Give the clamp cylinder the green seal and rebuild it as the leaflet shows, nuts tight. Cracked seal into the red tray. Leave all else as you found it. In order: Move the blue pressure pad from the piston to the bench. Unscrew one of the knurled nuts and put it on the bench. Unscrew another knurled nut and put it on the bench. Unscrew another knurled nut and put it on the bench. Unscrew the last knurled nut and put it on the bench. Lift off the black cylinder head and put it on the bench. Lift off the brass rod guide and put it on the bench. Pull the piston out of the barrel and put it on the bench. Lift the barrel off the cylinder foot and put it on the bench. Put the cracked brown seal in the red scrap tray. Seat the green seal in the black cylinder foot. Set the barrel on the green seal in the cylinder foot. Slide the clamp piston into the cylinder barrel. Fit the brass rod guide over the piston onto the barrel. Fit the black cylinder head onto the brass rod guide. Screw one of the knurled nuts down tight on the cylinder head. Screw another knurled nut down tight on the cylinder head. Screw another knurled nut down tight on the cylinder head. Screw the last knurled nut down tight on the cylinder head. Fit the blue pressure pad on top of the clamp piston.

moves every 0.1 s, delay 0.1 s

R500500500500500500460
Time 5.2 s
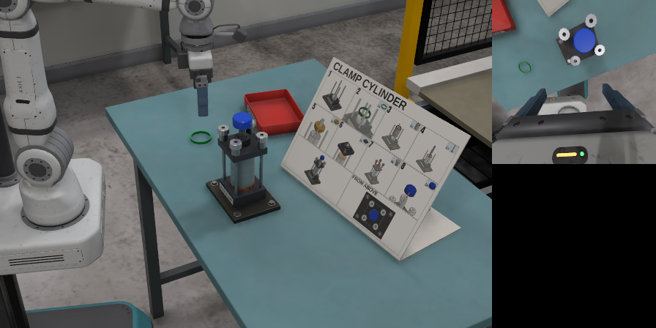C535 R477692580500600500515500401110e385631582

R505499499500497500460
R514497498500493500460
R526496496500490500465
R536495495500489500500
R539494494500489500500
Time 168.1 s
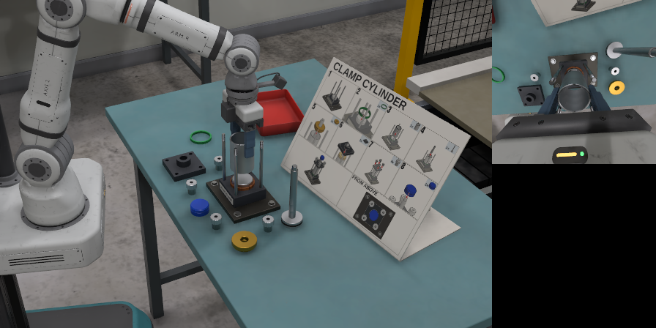C535 R500712576500600500546500411056e410634581

R500442500
R501448504
R501457511
R501476527
R501495541
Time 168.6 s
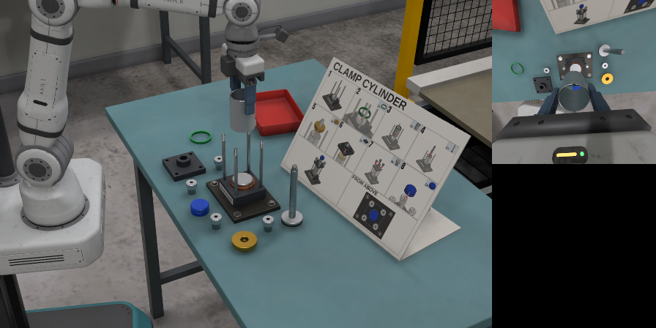C535 R500692581500600500546500411056e408633582

R502515548
R502528548
R501537543
R501543539
R501548532
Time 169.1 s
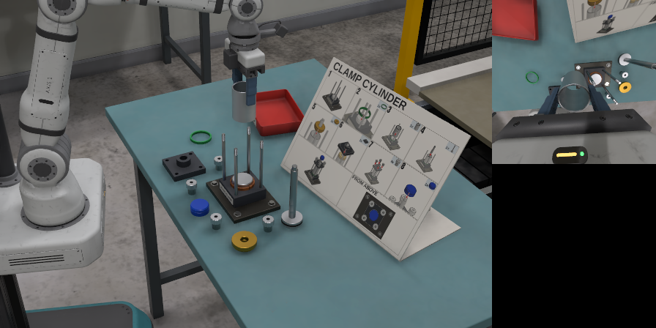C535 R501706603500600499546500411056e411634587

R501552526
R500554519
R500554513
R500550508
R500544504
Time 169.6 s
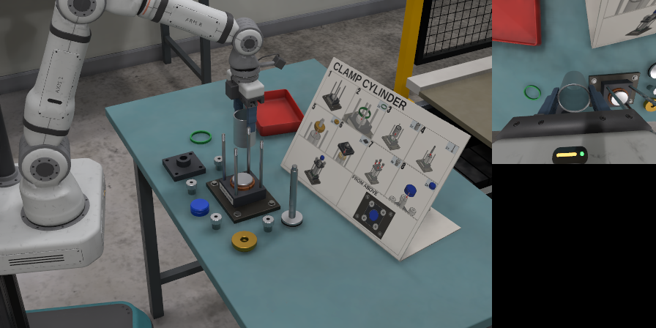C535 R501735613500600500546500411056e419637591

R500533501
R500523500
R500512500
hold
hold
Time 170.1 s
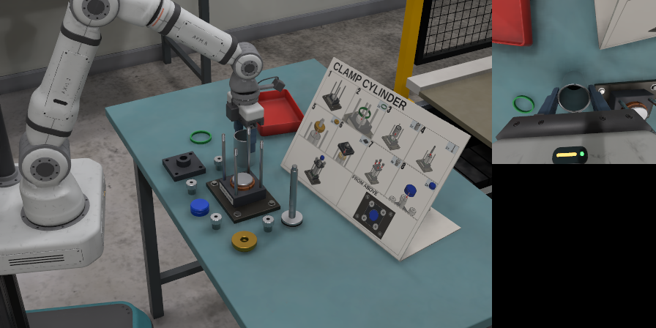C535 R501743613500600500546500411056e424639592

R500501500500500500520
hold
hold
hold
hold
hold
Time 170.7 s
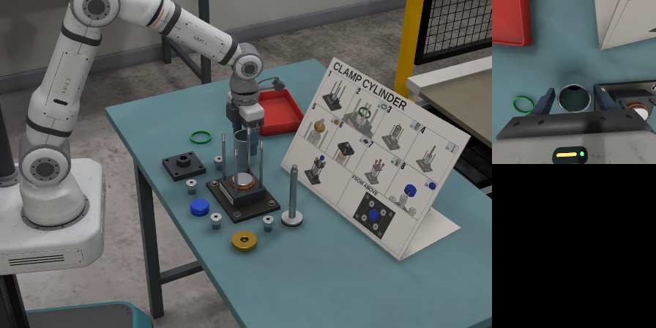C535 R501744613500600500546500411076e424639592

R500499500
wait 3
R500487500
R500473500
R500458498
R499451495
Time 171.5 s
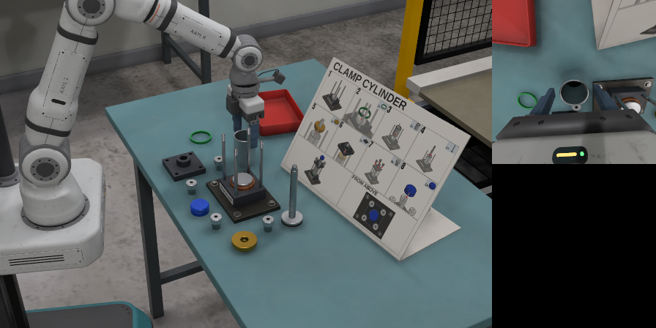C535 R501734613500600500546500411076e420637591

R500446489
R499448483
R499453473
R499460465
R498470456
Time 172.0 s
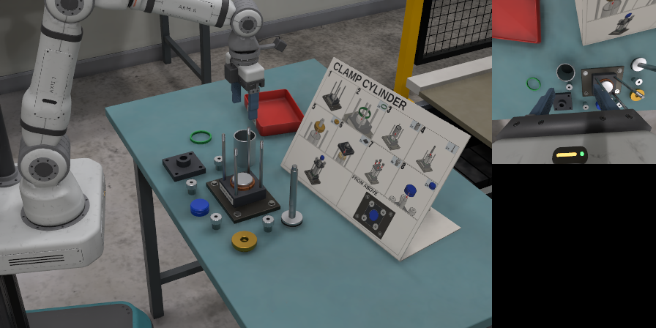C535 R501710602500600500546500411076e411634586

R498483451
R498502450
R499520454
R499537465
R499547476
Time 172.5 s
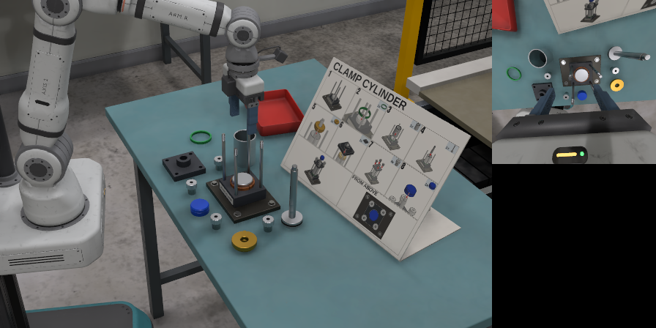C535 R500713580500600501546501411076e410634581

R499553487
R500554493
R500550497
R500544499
R500534500
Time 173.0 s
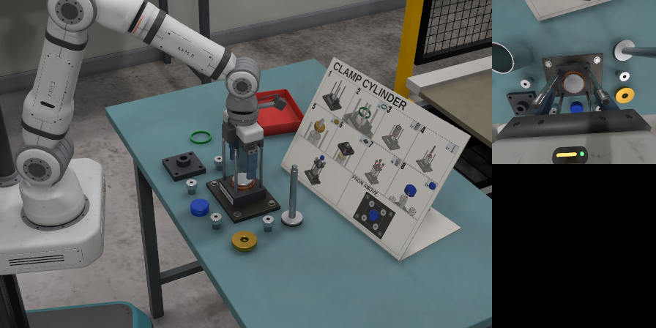C535 R500740576499600500546500411076e419636580

R500524501
R499512500
R499504500
R500500500
R500500500500501500469
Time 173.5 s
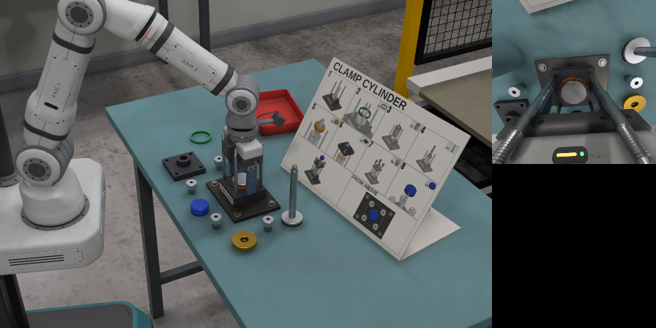C535 R500745576500600500546500411076e422637580

hold
hold
R500499500
hold
hold
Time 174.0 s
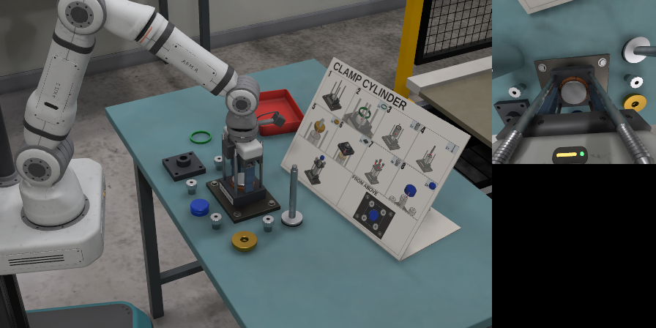C535 R500745576500600500546500411057e422637580

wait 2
R500486500
R500471500
R500454500
R500447500
R500442500
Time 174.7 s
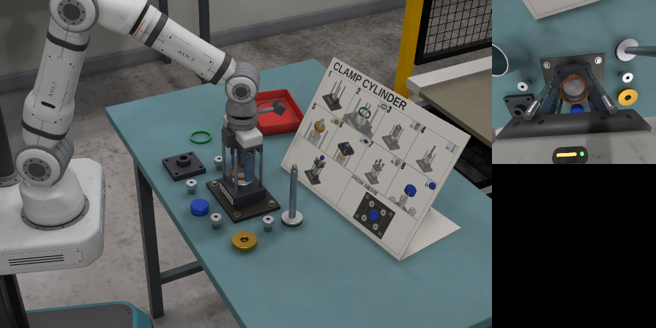C535 R500729576500600500546500411057e415635580

R500443501
R500449502
R502459507
R506475523
R510491540
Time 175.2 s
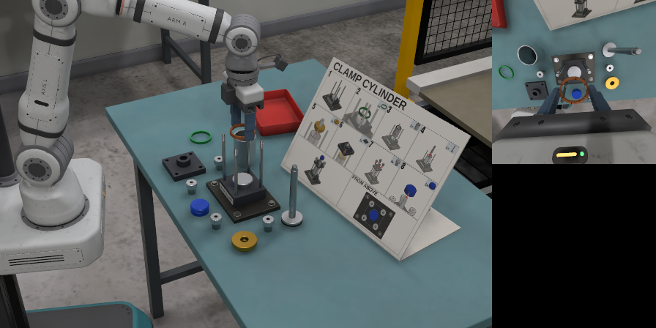C535 R501707578500600500545500411057e410634581

R512505551
R513512554
R513518555
R513520555
R513522554
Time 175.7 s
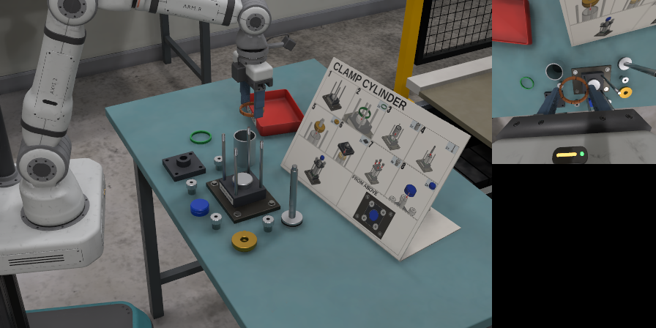C535 R506711604499600499546500411057e418636589

R513522553
R513523553
R513524553
R513524552
R513525552
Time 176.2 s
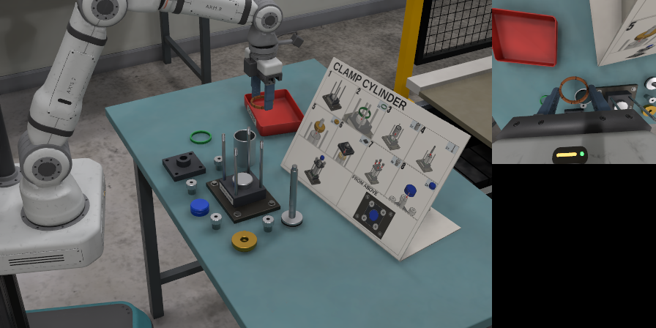C535 R513724633499600499545500411057e430643600

R512525552
R512525552
R512523549
R511522545
R509518538
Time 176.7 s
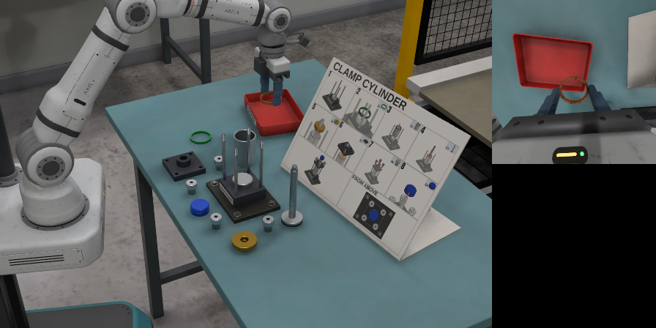C535 R519734656499600499545500411057e442654614

R506514529
R504507516
hold
hold
R499500499
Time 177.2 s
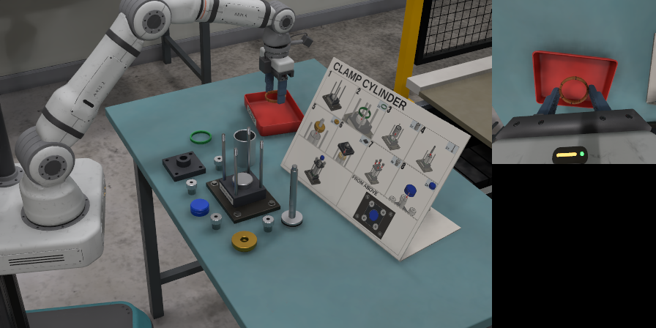C535 R521739666500600500546500411057e445659618

hold
R500508500
R500521500
R500531500500499499500
R499531500
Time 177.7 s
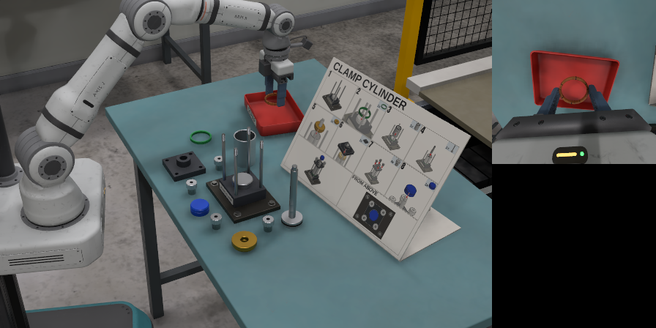C535 R521745666500600500546500411057e446660619

R499524500
R499517500
R500510500
hold
hold
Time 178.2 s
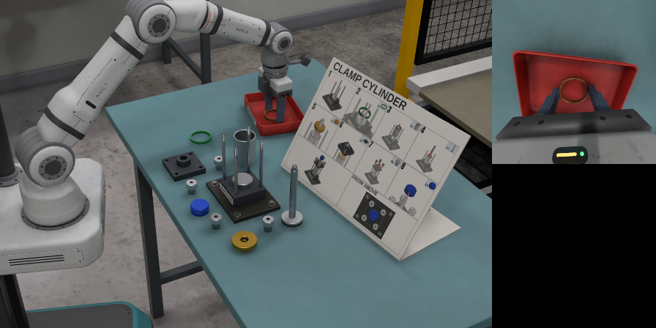C535 R521754666501600500546500411057e447662620

R500500500500500500515
hold
hold
hold
hold
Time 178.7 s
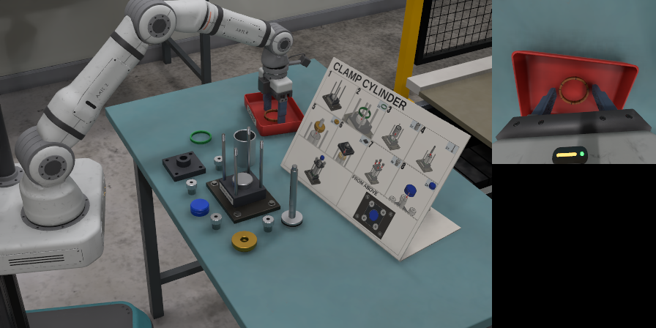C535 R521754666501600500546500411072e447662620

hold
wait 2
R499488499
R497476498500500500460
R486469493500500500460
R474473486500500501460
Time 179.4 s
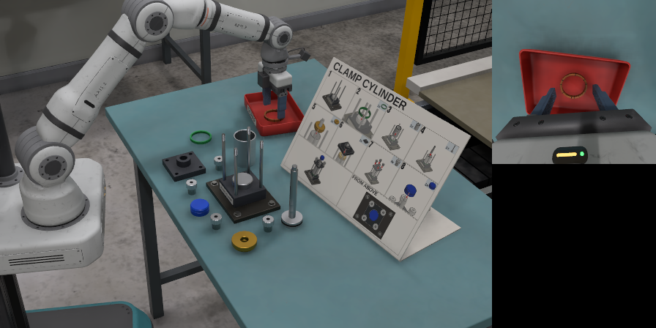C535 R519747665501600500546500411066e444658618

R461482480500500501460
R454492476500500500461
R451500475
R451504474
R452507474499501501500
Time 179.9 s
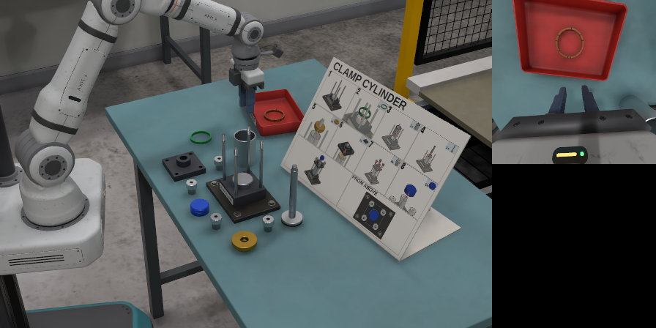C535 R494744652501600500546500411018e427643608

R452508475
R454508477
R458508478
R466508482
R474506486
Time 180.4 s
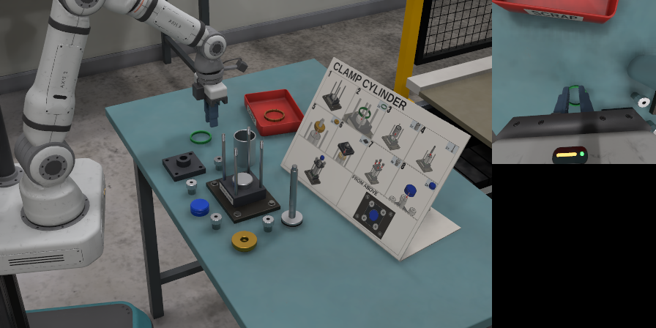C535 R474748641500600500546500411018e412636600

R486503493
R495501497
hold
hold
hold
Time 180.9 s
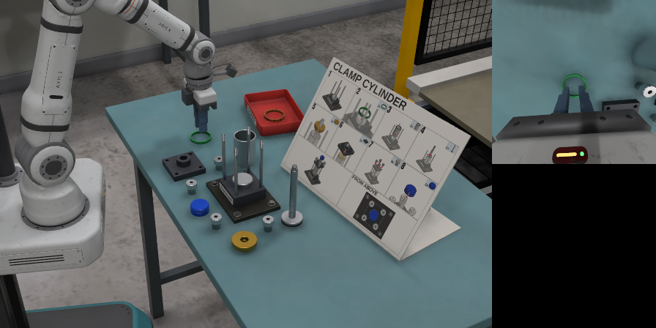C535 R472749640500600500546500411018e410635598

R499503500
R498507499
R498511499
R499513499
R500512499
R500509500501499500513
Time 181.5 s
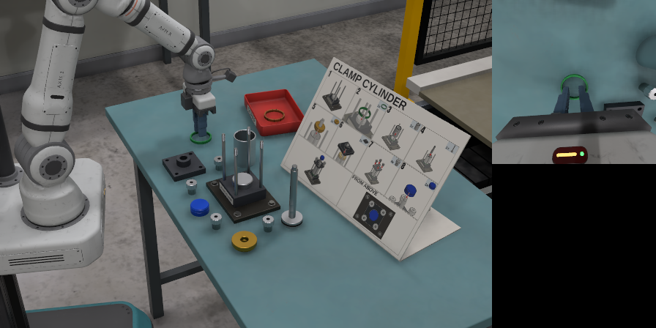C535 R471754639500600500546500411018e412636600

hold
R500502500500500500500
hold
R500500500
hold
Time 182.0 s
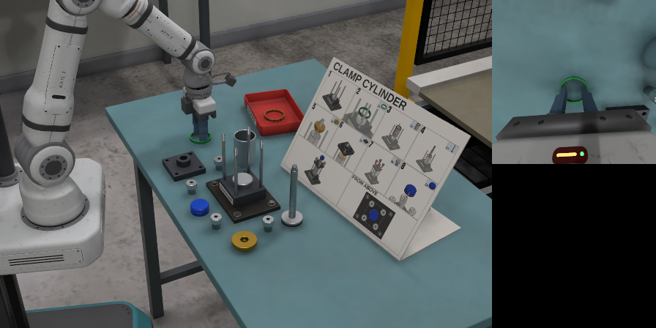C535 R471755639500600500546500411028e413636600

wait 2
R500486500
R501472498
R504458489
R509454479
R514455469
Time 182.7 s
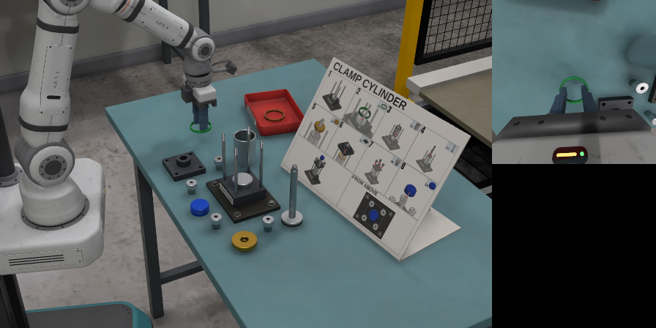C535 R473738634500600500546500411028e405633594

R517459463
R519462459
R519465456
R520467455
R521469454
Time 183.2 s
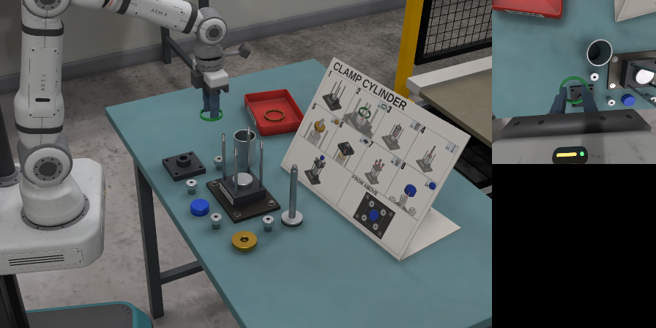C535 R482722615500600501546501411028e400632587

R521471453
R521473452
R521474452
R522477451
R522483452
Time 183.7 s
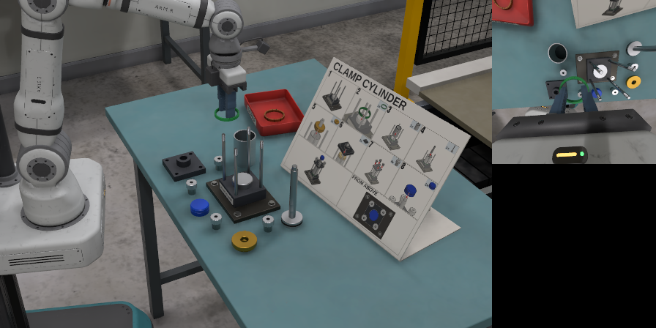C535 R493708591500600501546501411028e402632583

R521492455
R516508466
R510525478
R504542490
R501552497
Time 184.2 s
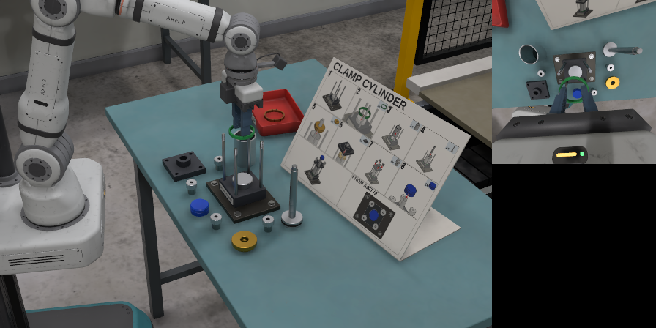C535 R500714576500600500546500411028e410634581

R500554500
R500549500
R500539500
R499528500
R499515500
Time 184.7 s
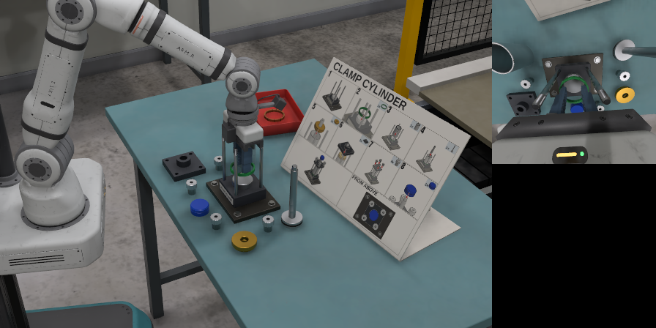C535 R500738576500600500546500411028e418636580

hold
hold
hold
R501501500
R501504500
R501505501
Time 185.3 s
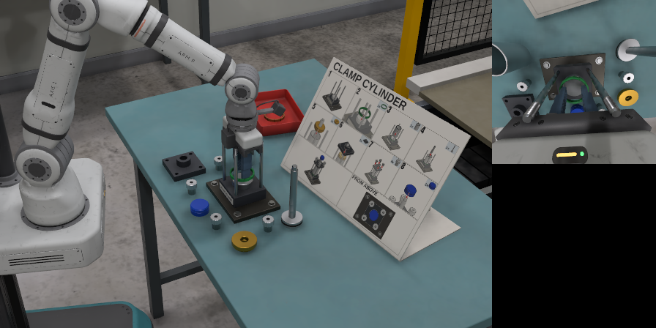C535 R500739576500600500546500411028e419636580

R501505501
R500505500
R500506500
hold
hold
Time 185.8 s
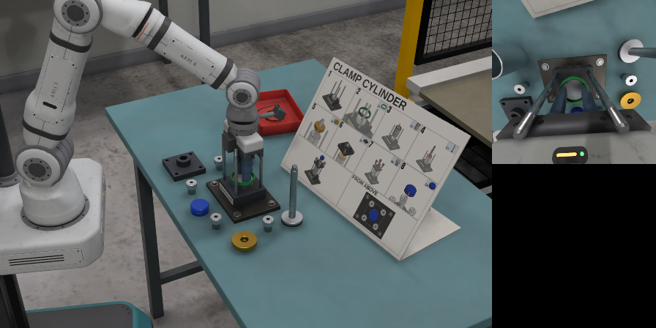C535 R500741576500600500546500411028e420637580

hold
R500501500500500500492
hold
hold
hold
hold
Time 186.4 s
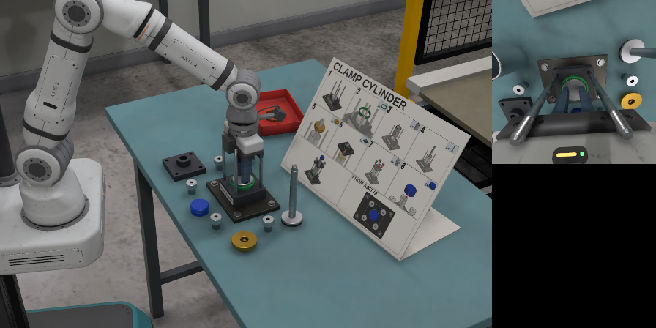C535 R500742576500600500546500411020e420637580

hold
R500495500
R499492499501500500532
R499493499
hold
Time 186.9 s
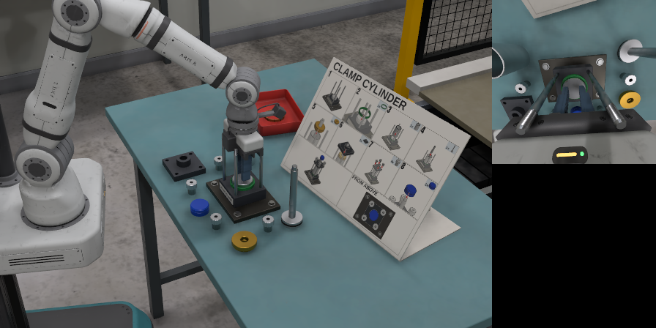C535 R500740576500600501546501411024e419637580

hold
hold
hold
hold
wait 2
R500503500
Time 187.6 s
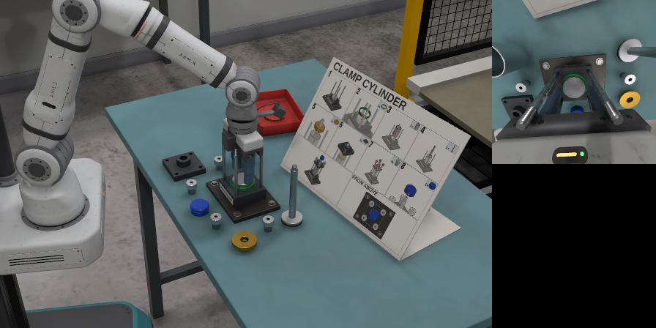C535 R500740576500600501546501411052e419637580

R500507500
R500510500
R500510500
R500507500
hold
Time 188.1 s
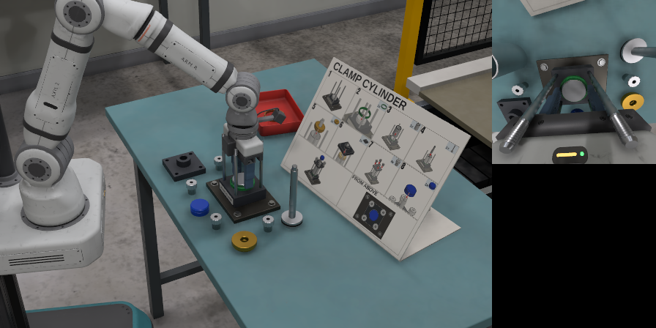C535 R500743576500600501546501411052e421637580

hold
R500487500
R500472500500500500500
R500455501
R499447502500500500524
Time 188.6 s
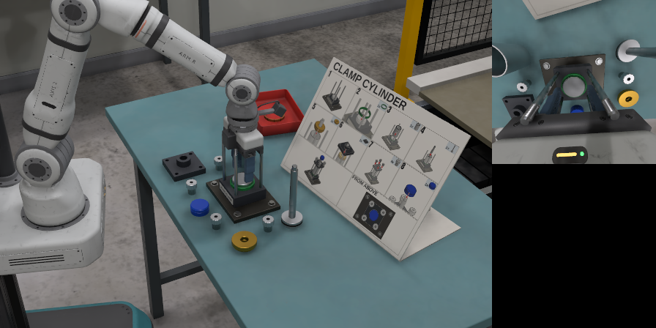C535 R500734576500600500546500411052e416636580

R500443507
R500444513500500500500
R501451525
R501462536
R502482547
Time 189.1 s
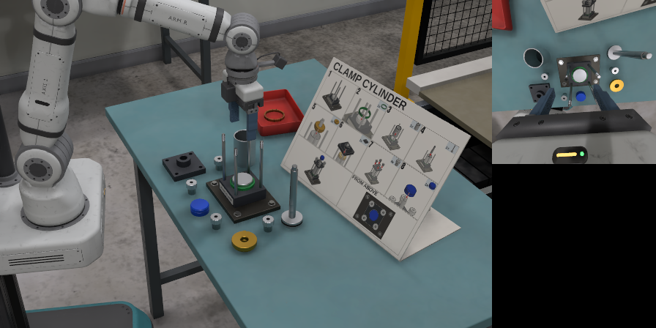C535 R500708585500600500546500411076e409633583

R502501552
R502520552
R501531546
R501540536
R500543526
